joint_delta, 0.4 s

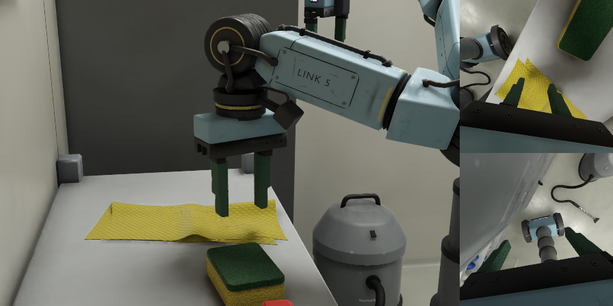R joints 88 13 -78 105 -89 102 -87, 356 12 1134, 0 0 -100, 0 -100 0, 110. L joints -48 48 62 117 68 -107 144, 158 582 1012, -1 0 -100, 42 91 0, 48. Torso joints 391. Camera -294 1190 1314, 59 -76 -29, -79 -61 -1

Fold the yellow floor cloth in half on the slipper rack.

R500500500499500500500500 L482532493459511535334521
